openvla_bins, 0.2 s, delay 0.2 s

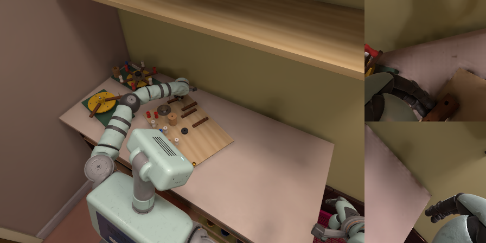R 377 254 533, 2 61 79, 53 -68 51, 81, tips 13 -10 103, 18 89 104, 3 90 105. L -28 -142 1248, 3 62 79, 43 70 -57, 26, tips 13 -20 105, 20 -59 105, 6 -59 105. Base. Camera 919, -3 -61 -79

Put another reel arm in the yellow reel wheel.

128 128 128 128 128 128 255 128 128 128 128 128 128 128 128 128 128 128 128 128 128 128 46 128 127 128 128 129 128 128 130 128 128 128 128
